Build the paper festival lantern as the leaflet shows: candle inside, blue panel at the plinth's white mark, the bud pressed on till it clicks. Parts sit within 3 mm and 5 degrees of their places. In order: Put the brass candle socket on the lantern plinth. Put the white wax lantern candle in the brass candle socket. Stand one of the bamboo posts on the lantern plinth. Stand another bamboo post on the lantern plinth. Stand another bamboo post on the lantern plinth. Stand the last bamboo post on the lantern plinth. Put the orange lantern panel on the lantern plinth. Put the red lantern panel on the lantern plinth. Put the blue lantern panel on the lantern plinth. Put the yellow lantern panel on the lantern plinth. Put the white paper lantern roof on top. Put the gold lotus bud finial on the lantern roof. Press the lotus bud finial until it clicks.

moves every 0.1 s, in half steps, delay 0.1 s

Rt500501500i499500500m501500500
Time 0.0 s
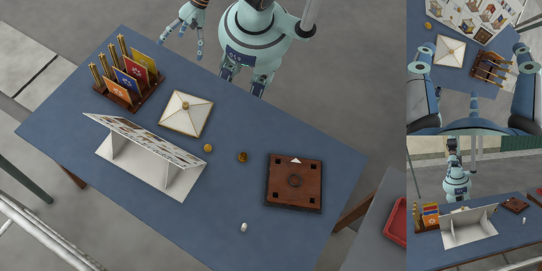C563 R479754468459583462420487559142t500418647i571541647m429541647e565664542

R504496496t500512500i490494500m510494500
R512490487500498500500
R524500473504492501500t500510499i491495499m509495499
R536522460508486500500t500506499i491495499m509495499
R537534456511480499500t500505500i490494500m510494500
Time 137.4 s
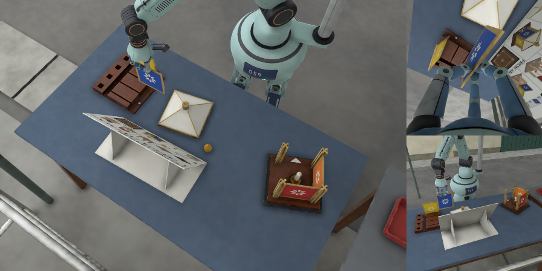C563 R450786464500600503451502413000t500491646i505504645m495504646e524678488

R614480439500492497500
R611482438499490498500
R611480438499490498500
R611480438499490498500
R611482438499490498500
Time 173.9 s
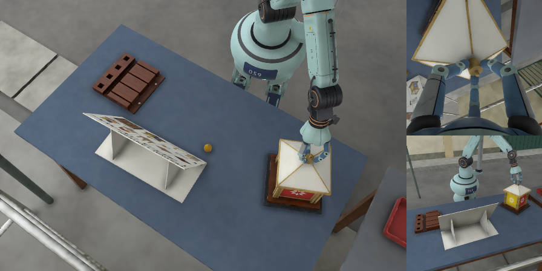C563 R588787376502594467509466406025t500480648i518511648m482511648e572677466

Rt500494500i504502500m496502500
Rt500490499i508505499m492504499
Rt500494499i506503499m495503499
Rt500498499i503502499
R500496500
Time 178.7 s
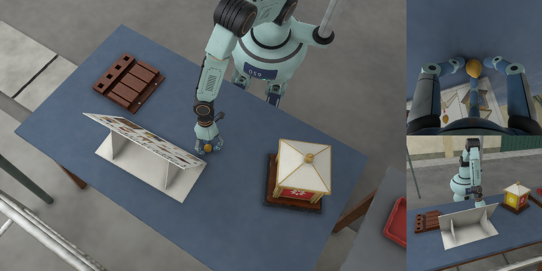C563 R504846413507597477526476406042t500471647i525515647m475514647e523704452

Ri495497500m505497500
Ri494496499m507496499
Ri494496499
Rt500501500i494497499m507496499
Rt500502500i493497499m508496498
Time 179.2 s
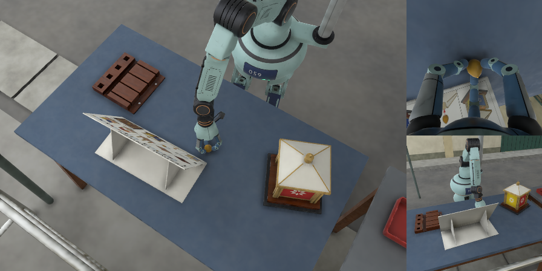C563 R504846413507597477526476406028t500478647i519510648m481511648e523704452

Rt500504499i492497498m510496496
Rt500505499i490497497m511496496
Rt500505498i489497496
Rt500506498
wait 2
R502476499
R509448496
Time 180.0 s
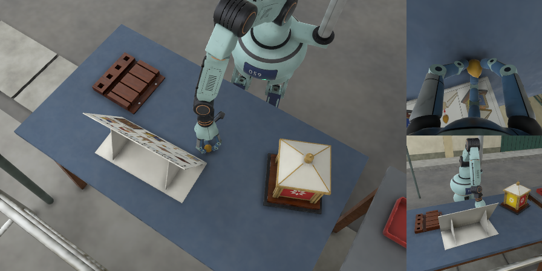C563 R504844413507597477526476406027t500479647i519511648m481511648e523702453

R530422487500502500500
R553408477
R571404469500504500500
R579412465502506499500
R582418463502506499500
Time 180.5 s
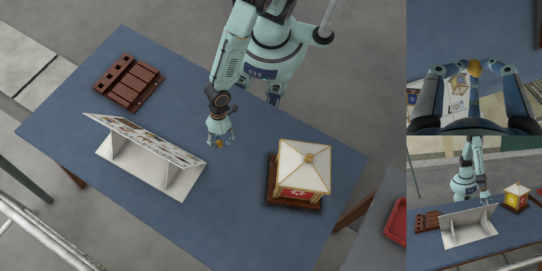C563 R516822407506597476524476406027t500479647i518511648m481511648e536688460

R587418459502508499500
R591422458500508500500
R593426457500506500500
R593428457500506497500
R593428457500508497500
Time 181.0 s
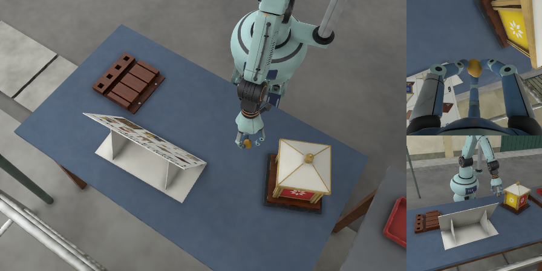C563 R544799395504597477517476404027t500479647i518511648m481511648e556676469

R596428455500508497500
R596430455502506499500
R596432455500506500500
R598434454499506498500
R593442457499506498500
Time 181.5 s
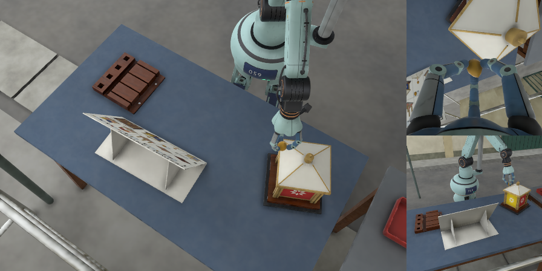C563 R570779383502597477511477403027t500479647i518511648m481511648e565673472

R585452461
R573472467500502497500
R554492475
R529510485
R509516496
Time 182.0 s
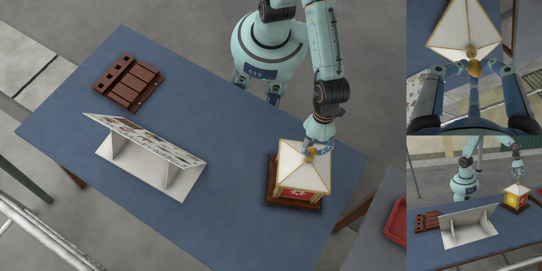C563 R587773375503597477509477403027t500479647i518511648m481511648e571675468

R500512500
hold
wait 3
R498502501
R500508503500500503500
R501510504
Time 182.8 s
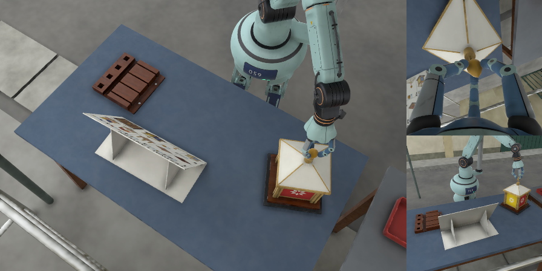C563 R587775375503597477509477403027t500479647i518511648m481511648e571676467

R502510503500500503500
R501510502
R501512502501500502500
R501512502
R500510500
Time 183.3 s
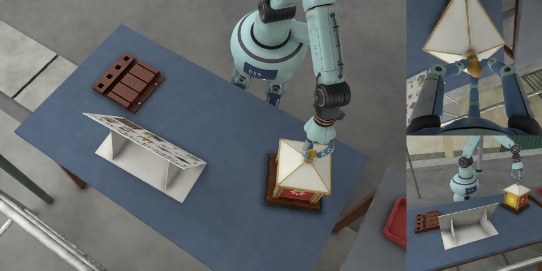C563 R588779376501597477510477403027t500479647i518511648m481511648e572677466

R500510500
R500510500
hold
hold
hold
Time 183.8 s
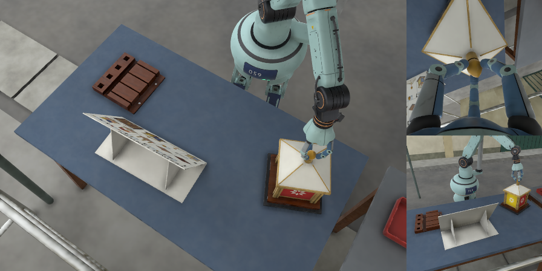C563 R588781376501597477510477403027t500479647i518511648m481511648e572677465

Rt500500499i498499499m502499499
Rt500501500i499500500m501500500
Rt500498500i502501500m498501500
Rt500496500i503502500m497502500
Rt500491500i508505499m492505499
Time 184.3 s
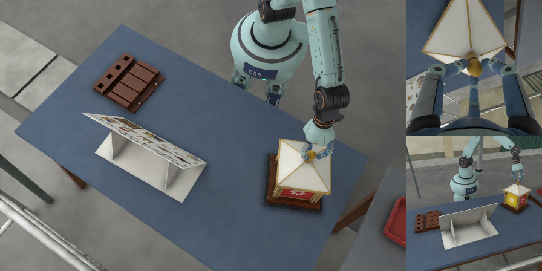C563 R588781376501597477510477403032t500477647i521512648m479512649e572677465

Rt500494500i506503499m494504499
Ri503502499m497502499
Ri500500499m500500499
R500496500t500501499m501499499
R500488500
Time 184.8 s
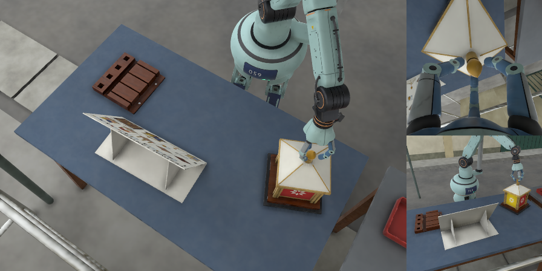C563 R588780376501597477510477403042t500471647i525515647m475515647e572677465

R500478500504500499500
R499470498513500500500
R499472496518500501500
R501484494521500502500
R499490496520500500500
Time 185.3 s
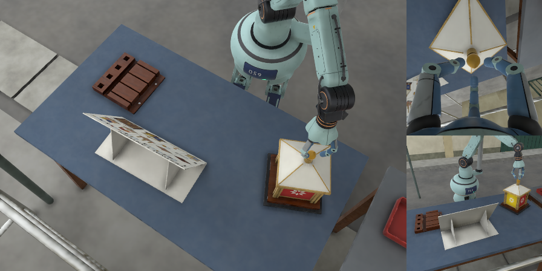C563 R588774375500599489510489401042t500472646i525515647m475514647e572679462

R499494496517500500500
R499496498513500500500
R499500498510500500500
R499500498
hold
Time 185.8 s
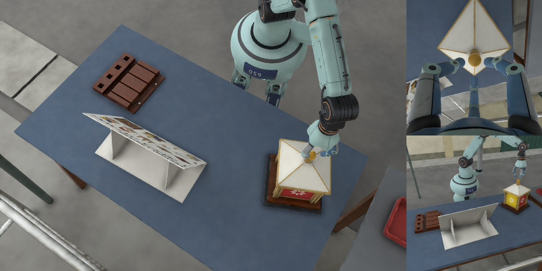C563 R588773375500600500510500401042t500472646i525515647m475514647e573683457

hold
hold
Rt500511501i489494500m511494500
hold
Rt500512500i489493500m511494500
Rt500504498i495497498m505497498
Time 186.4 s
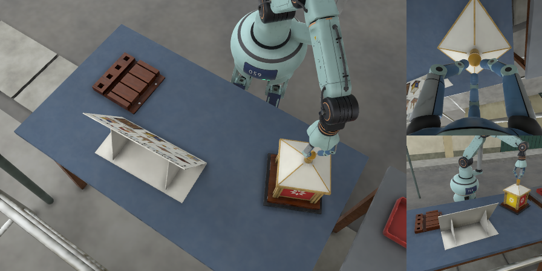C563 R587773375500600500510500400019t500483647i515509647m485509647e573683457

Rt500512495i485491492m515491492
Rt500504498i494497497m505497497
Rt500511495i486492492m514492492
Rt500516490i480488485m520489485
Rt500497503i504503504m496503504
Rt500496502i503502502m497502502
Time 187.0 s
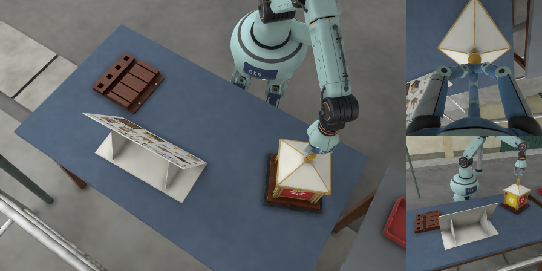C563 R587773375500600500510500400000t500492643i505502642m494502642e573683457

Rt500497503i504503504m496503504
Rt500502500i497498499m503499499
R502504499t500499501i502501501m498502501
R503512500m498501501
R503516500
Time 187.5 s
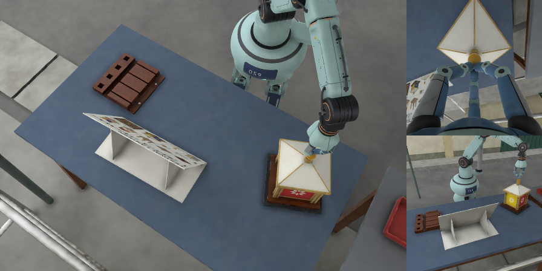C563 R588774375500600500510500400006t500489646i509505646m491505646e573683457

R502516499
R500512500
R500512500
R500514500i500501501
R500518500
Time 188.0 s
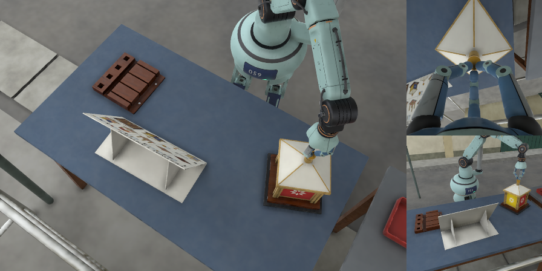C563 R588776375500600499510499400009t500488646i511506646m489506647e573684456

R500520500m501500500
R500520500t500500501
R500520500
R500520500503500500500
Ri499499500m502499500
hold
Rm503499500
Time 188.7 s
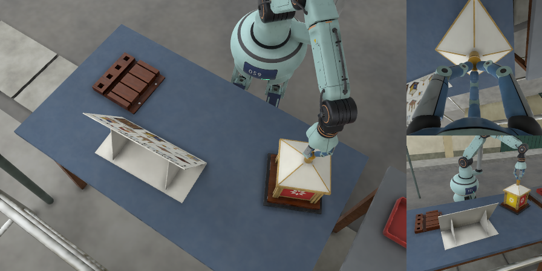C563 R588777375500600499510499400010t500488646i511507647m489507647e573684456

Rt500499501i498498500
Rm503498500
R502510499t500485501i510505500m491505500
R502492499t500476500i523513499m478513499
R488468504498504501500t500471498i528516498m473516498
R463446518491508502500t500486499i515509499m484509499
R437452530484514502500t500496500i504502500m495503500
R419478536478518504500t500502501i498499501m501499501
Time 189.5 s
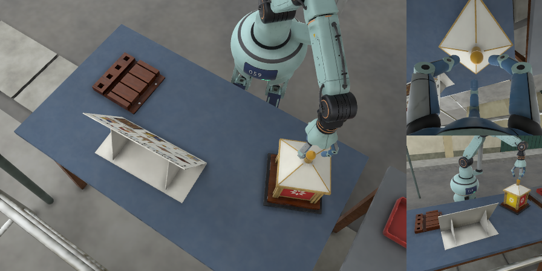C563 R584771376500600497507497400064t500460646i535520646m466520646e572681460

R411494538476520505500t500502500
R407498540476520505500
R405498540475520504500
R407498540474520502500
R412498539476520501500
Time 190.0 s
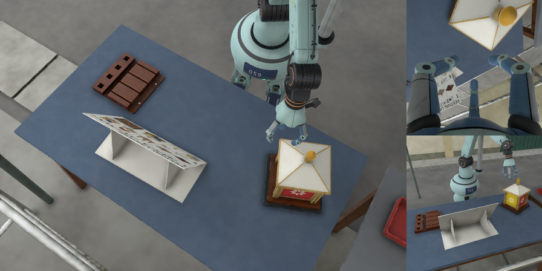C563 R560767386494597476489475404061t500462646i533519647m467519647e564669480

R419500536478518501500
R433500528481514502500
R445500524486512501500
R460500517490508500500
R474500509493504500500
